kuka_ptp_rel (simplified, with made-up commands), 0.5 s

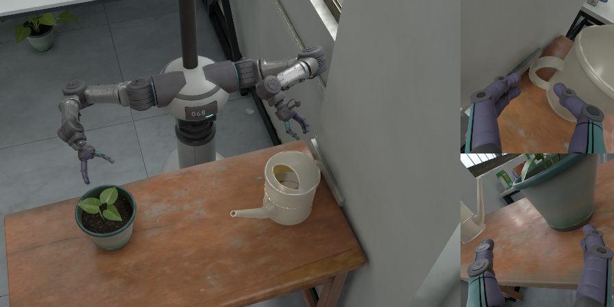R joints 114 127 82 124 127 36 -108, 278 -366 103, 92 36 -18, 27 -88 -39, 83, tips 0 -50 96, 8 49 97, -8 49 97. L joints 138 60 72 129 64 96 8, 358 255 169, 76 39 -52, 53 -83 15, 32, tips 0 22 96, 8 -21 97, -8 -21 97. Torso joints 74. Camera 1399 -293 1543, -59 18 -79, 28 96 1

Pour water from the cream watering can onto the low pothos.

R: PTP_REL {A1 -0.83, A2 -0.17, A3 0.85, A4 -0.05, A5 0.55, A6 -0.14, A7 -0.03}
L: PTP_REL {A1 0.39, A2 -0.14, A3 -0.03, A4 -0.41, A5 0.33, A6 -0.05, A7 -0.35}
L: GRIP(32.3)
SET_torso({t1 -15.4})
